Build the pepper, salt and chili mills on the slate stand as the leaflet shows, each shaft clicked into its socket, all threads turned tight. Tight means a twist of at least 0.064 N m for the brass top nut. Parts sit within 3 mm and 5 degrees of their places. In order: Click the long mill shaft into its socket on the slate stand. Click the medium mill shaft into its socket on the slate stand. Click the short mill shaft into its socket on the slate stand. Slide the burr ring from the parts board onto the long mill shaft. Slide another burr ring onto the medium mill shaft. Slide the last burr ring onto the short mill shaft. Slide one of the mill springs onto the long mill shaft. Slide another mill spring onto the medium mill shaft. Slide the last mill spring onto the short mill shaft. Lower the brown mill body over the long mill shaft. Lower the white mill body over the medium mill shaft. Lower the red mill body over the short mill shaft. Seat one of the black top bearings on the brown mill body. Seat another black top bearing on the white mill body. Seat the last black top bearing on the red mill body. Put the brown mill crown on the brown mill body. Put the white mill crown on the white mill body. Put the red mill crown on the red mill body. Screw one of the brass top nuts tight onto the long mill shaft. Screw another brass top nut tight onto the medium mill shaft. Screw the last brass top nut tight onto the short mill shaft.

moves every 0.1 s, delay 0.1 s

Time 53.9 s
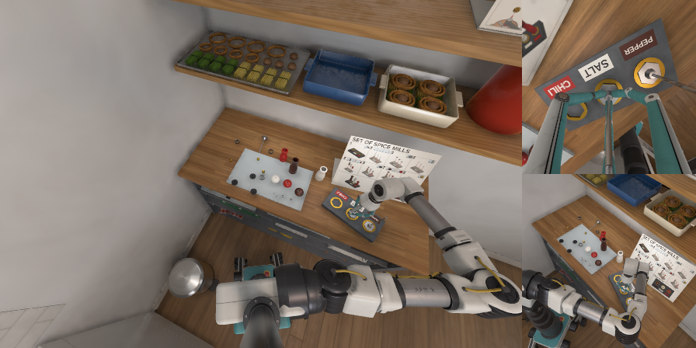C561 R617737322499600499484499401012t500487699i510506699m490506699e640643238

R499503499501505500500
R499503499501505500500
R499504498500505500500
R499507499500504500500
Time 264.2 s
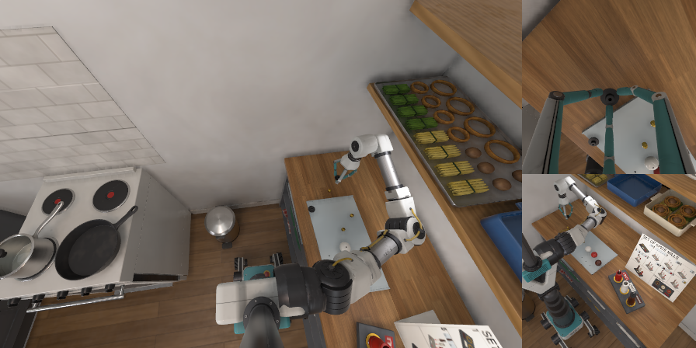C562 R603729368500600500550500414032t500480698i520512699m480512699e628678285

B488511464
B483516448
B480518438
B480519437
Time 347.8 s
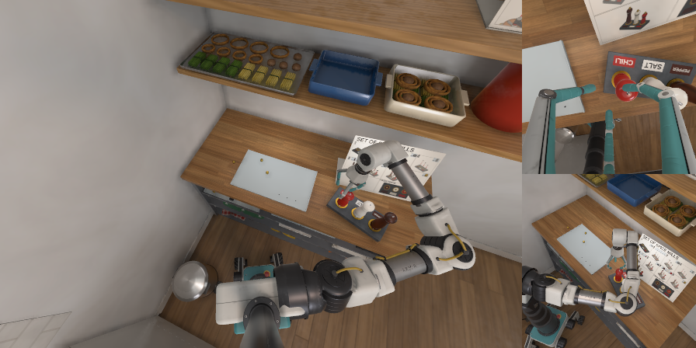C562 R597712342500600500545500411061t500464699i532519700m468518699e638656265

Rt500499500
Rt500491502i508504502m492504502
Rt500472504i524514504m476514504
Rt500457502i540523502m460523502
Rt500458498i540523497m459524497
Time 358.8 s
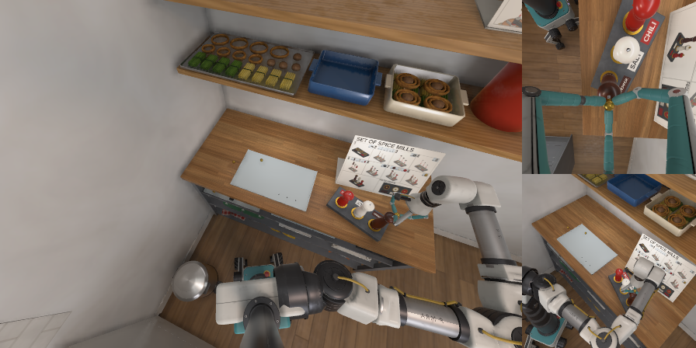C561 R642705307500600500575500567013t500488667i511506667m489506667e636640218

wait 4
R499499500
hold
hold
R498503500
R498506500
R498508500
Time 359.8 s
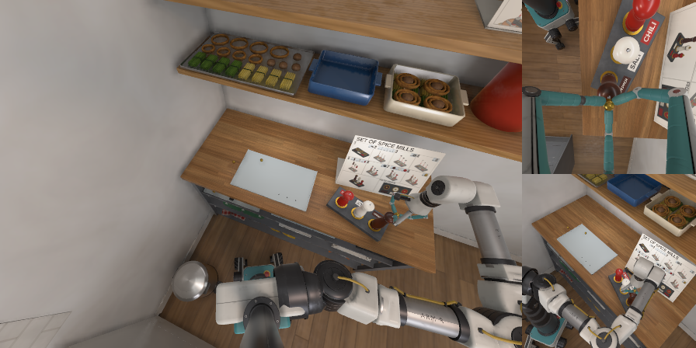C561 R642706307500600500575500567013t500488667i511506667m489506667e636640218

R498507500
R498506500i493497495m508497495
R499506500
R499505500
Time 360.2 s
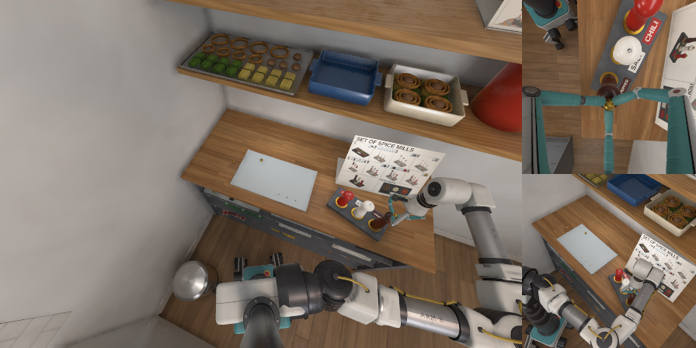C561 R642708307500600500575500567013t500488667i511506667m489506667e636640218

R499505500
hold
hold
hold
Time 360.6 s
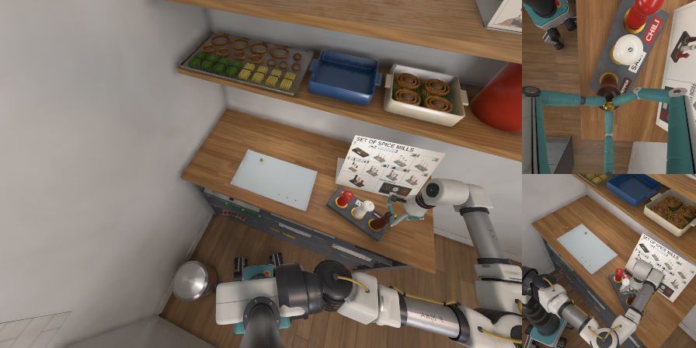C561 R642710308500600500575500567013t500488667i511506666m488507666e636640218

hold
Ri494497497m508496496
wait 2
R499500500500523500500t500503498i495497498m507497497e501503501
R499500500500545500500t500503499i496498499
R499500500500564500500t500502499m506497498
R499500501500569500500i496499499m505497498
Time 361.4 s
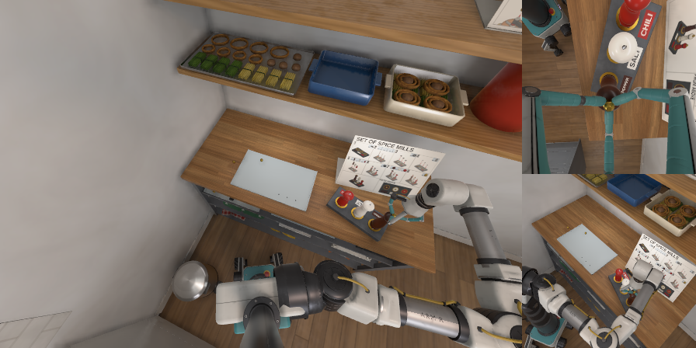C561 R642710308500600500587500550013t500488666i511506666m488507666e636641218

R499500501500571500500e500498501
R499500501501571500500i497499499
R499500501501571500500t500502500
R499500500500570500500m504498498
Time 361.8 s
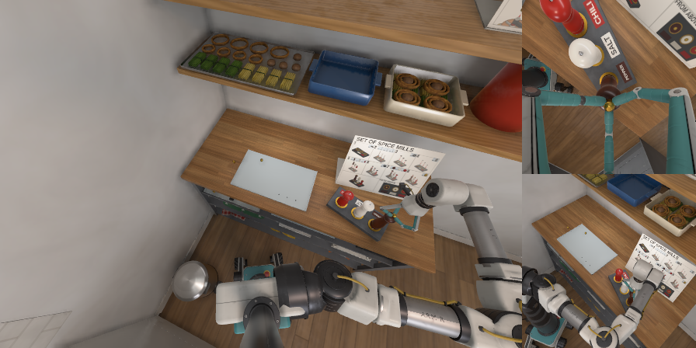C561 R642710308500600500596500472013t500488666i511506666m488507667e636639218

R499500500500570501500e499494501
R500500500500571501500
R500499500500571500500m504497498e500498502
R500499500500571500500
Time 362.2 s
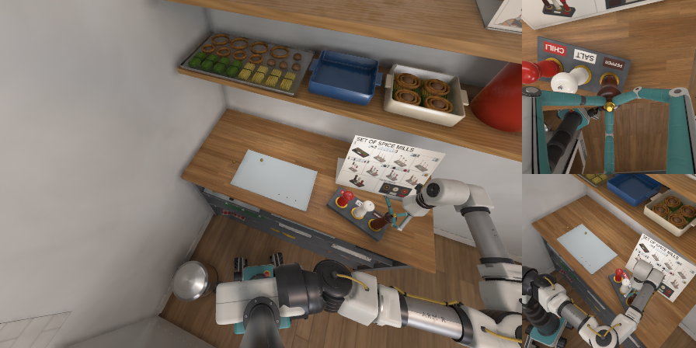C561 R642710308500600500545500411013t500488667i512506666m488507666e635636218

R499499500500571500500
R499500499500570500500
R499500499500570500500e499494501
R499500499500570500500
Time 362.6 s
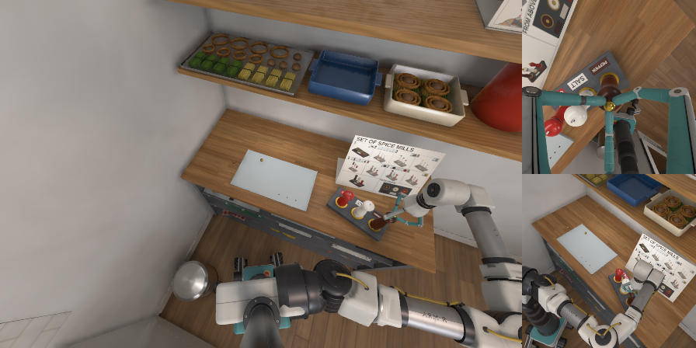C561 R642710308500600501475500403013t500488667i512506667m488507666e635634218

R499499499500570500500
R499499499500570500500e499493502
R499499499500570500500
R499500499500570500500
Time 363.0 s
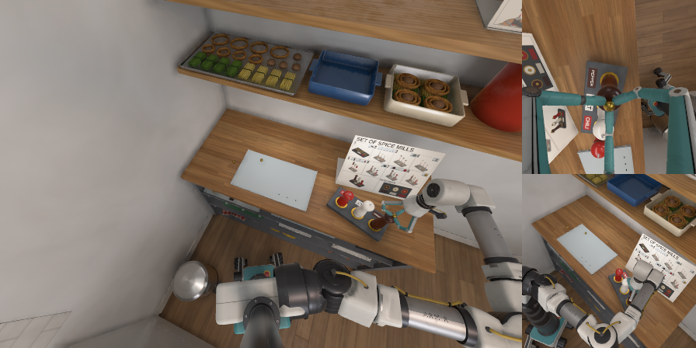C561 R643710307500600500408500462013t500488667i512506667m488507666e634631218

R498500499500571500500e498492502
R498499500500571501500t500502498i497500499m503497499
R498499500501570501500
R498499499501570500500e498491502
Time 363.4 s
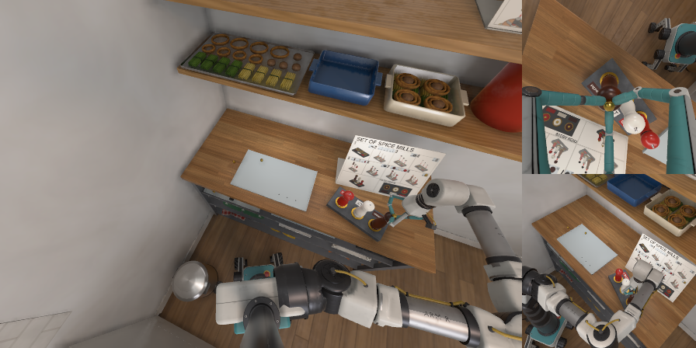C561 R643710307500600500409500542013t500488667i512506667m488507666e633628218

R498499500500570500500
R498499500500566500500
R498499500500547501500
R498499500500525500500
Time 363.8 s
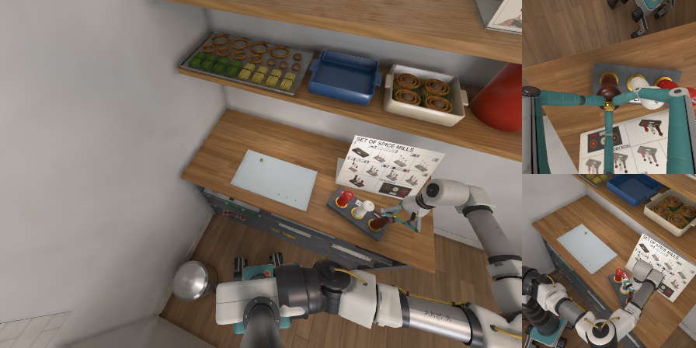C561 R642710307500600500468500595014t500488667i512507667m488507667e632624219

hold
R499499500500502500500t500502499i498500500m503498499
hold
hold
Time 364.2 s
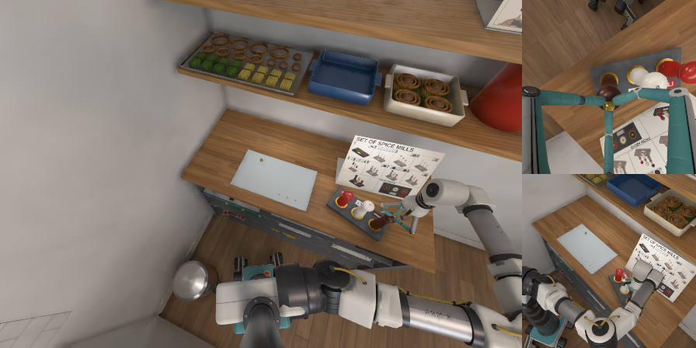C561 R642710307500600500489500599014t500487667i512507667m488507667e631622219

R499500500500499500500t500501500i499500500m502499500
R499500500500498500500t500501500i500500499m501500500
R498499499500497500500t500499500i501500500m499500500
R498499499500494500500t500498500i501501500m498501500
R499499500500476500500t500497500i502501500m498501500e503510500
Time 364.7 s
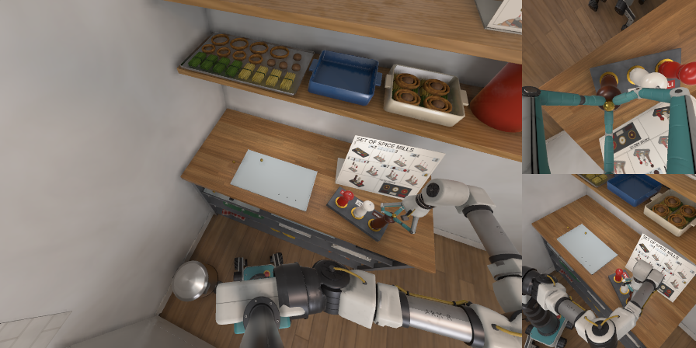C561 R642710307500600500488500599015t500487667i512507667m488507667e632622219

R499499500500455500500t500497500i503502500m498502500
R499499500500437499500t500497500m498501500
R499498500500429499500e505515500
R499498499500426499500
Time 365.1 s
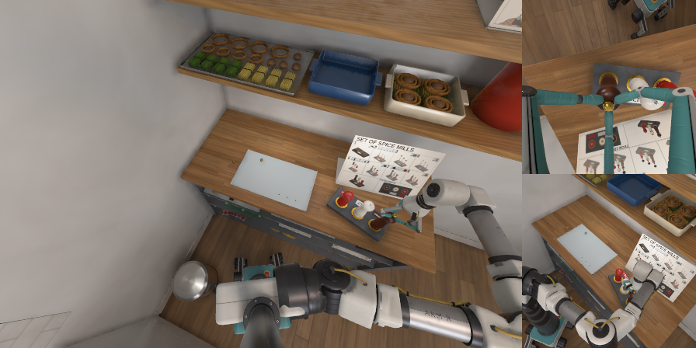C561 R642710307500600500449499586022t500483667i515509667m485509667e632625218

R499498499500425500500m500501500
R499499499500425500500e504513501
R499499500500425499500
R499499500500425499500
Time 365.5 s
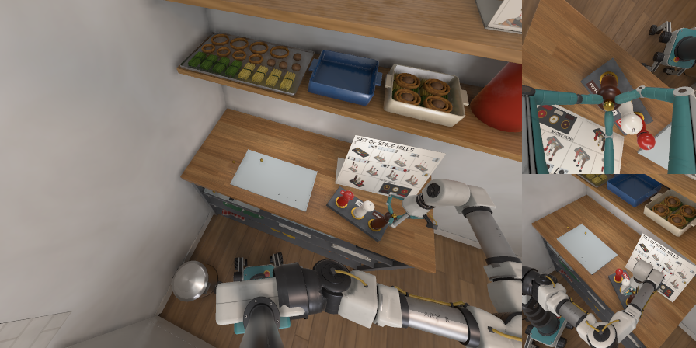C561 R642710307500600500404500527023t500482667i516509667m484509667e633629218

R499499500500425499500e503511501
R499498499499425500500
R499498500500425500500m499500500e503512501
R499498500500425500500
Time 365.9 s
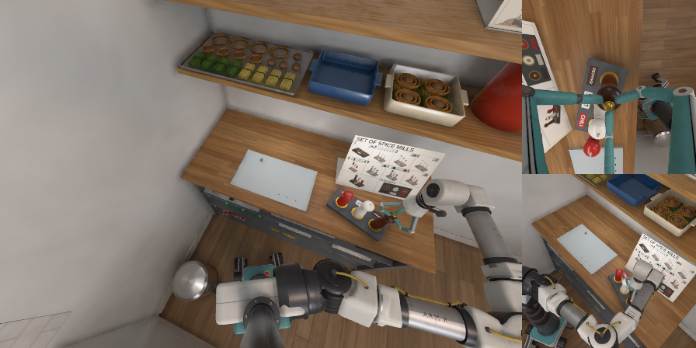C561 R642710307500600500425500434023t500482667i516509667m484509667e634632218

R498499500500425500500e503511501
R498498499500425499500
R499498499500425499500
R499498499500425500500e502509501
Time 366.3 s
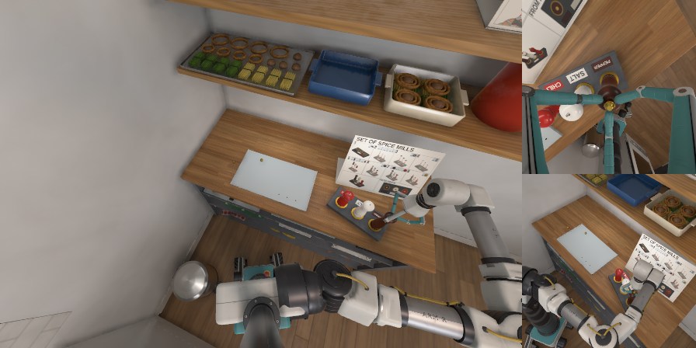C561 R642710307500600500492500400024t500482667i516509667m484509667e635635218

R499498499500425500500
R499499500500425500500
R499499500500427500500e502507502
R499498500500437500500
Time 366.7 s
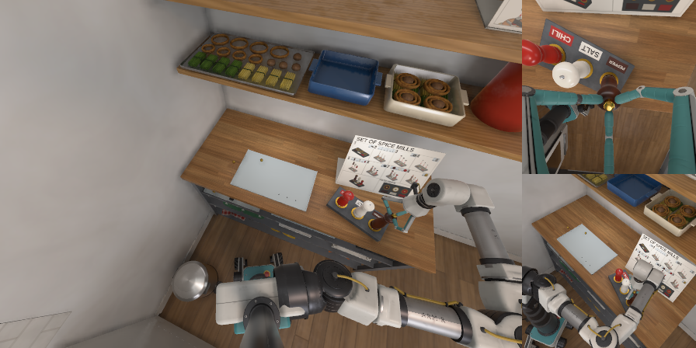C561 R642710307500600500579500438024t500482667i516509667m484509667e635637218

R499498500500449500500
R499499499500458500500
R498499499500462500500e501505501
R498499499500462500500
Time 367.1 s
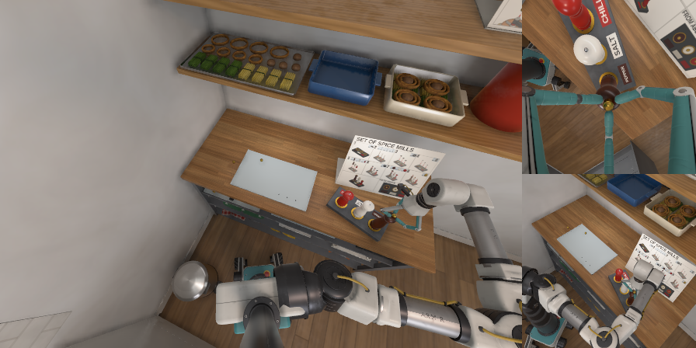C561 R642710308500600500600500500024t500482667i516509667m484509667e636639218

R498499500500463500500
R499499500500463500500
R499498500500463500500
R499498499500463500500e501505501
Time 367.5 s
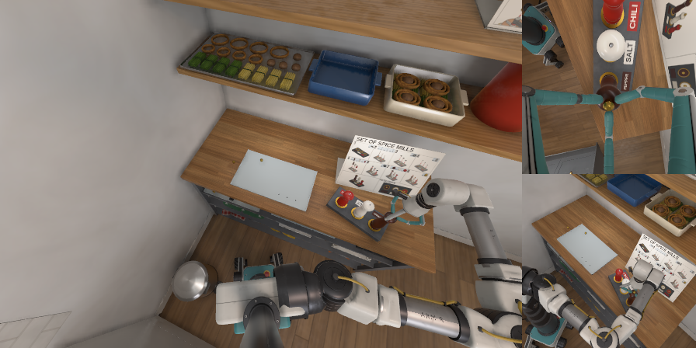C561 R642710307500600500593500538024t500482667i516509667m484509667e636640218

R499498499500463500500
R499499499500463500500
R499499500500464499500
R499499500500475499500
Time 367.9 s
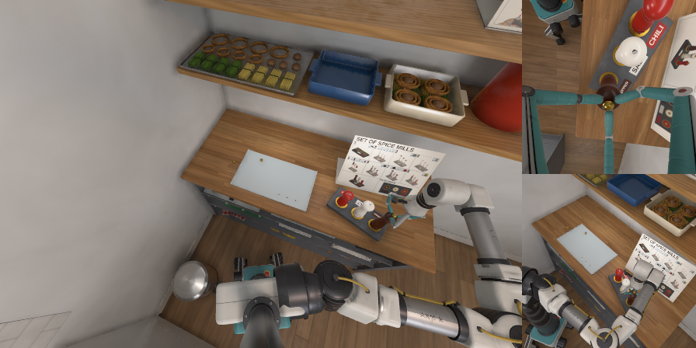C561 R642710307500600500564500577024t500482667i516509667m484509667e636641218

R498499500500486500500
R499499499500496500500
hold
hold
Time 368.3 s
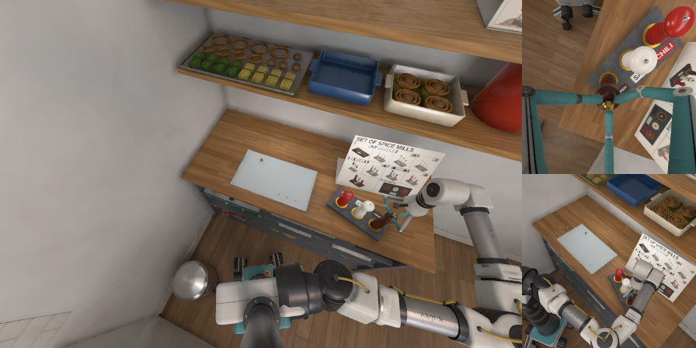C561 R642710308500600500545500589024t500482667i516509667m484509667e636641218

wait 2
Rt500505500i496498500m504498500
hold
Rt500505500m504498500
Rt500499500i496498501m504497500
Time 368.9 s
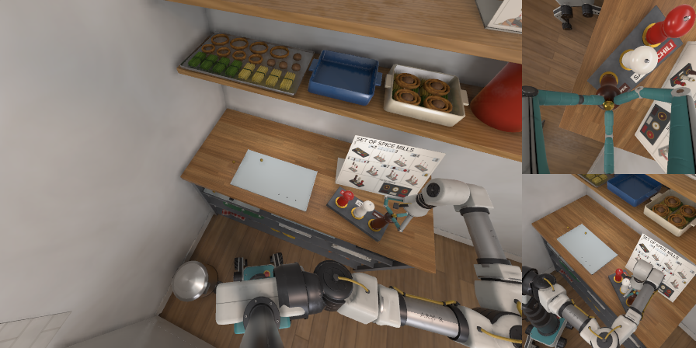C561 R642710307500600500545500589019t500485667i514508667m486508667e636641218

Rm504497500
Rt500502499i500499499m501500499
Rt500506497i498498497m503499497
Rt500506498m503499498
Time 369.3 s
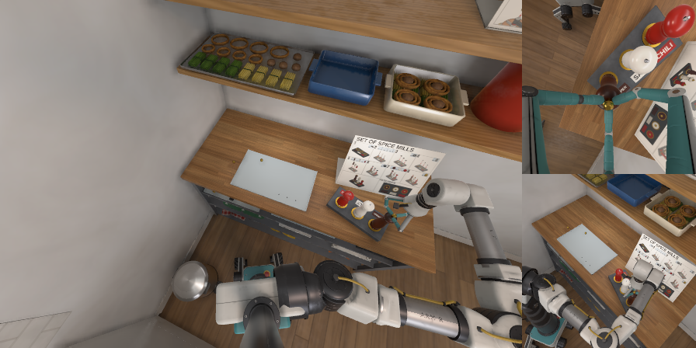C561 R642710307500600500545500589015t500484668i511506668m489506668e636641218

R498498500500513500500t500504498
R499498500500536500500i497499499e501502502
R499498500500558500500
R499498500500570500500
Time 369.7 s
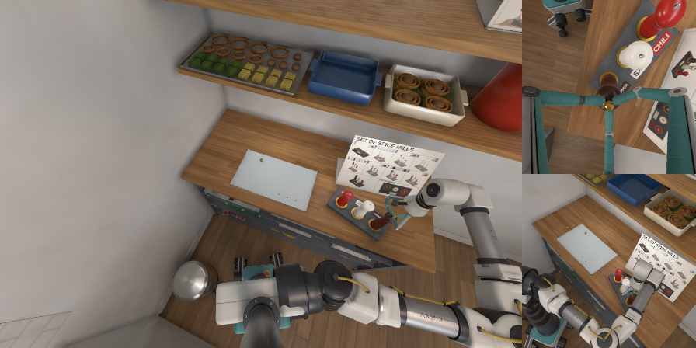C561 R642710307500600500557500582014t500487667i512506667m489507667e636641218

R499498500500574500500e499495500
R499498499500575500500
R499498499500576500500e499496499
R499498499500576500500
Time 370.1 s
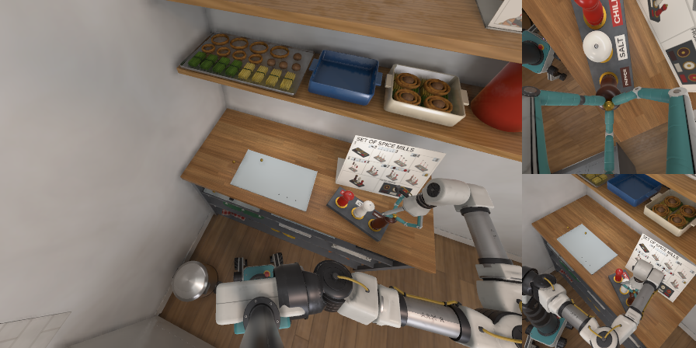C561 R642710307500600500600500502014t500487667i512506667m489507667e636639218

R499499499500575500500t500503499m502497498e500497501
R499499499500575500500
R499498499500575500500
R499498499500575500500e499495500
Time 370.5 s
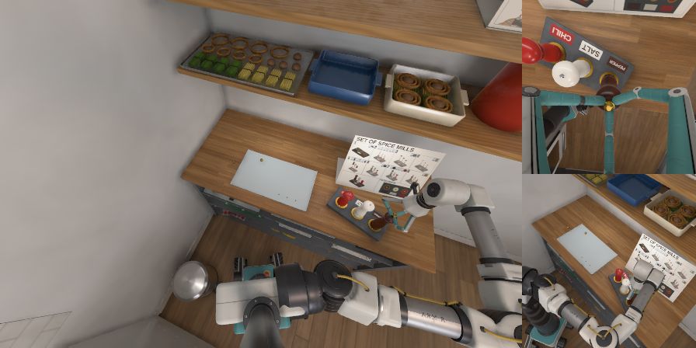C561 R642710307500600500565500424014t500487667i511506667m489507667e635637218

R498498499500575499500
R498498499500575499500
R498498499500575500500e499494501
R499498499500575500500i496499498m503497498
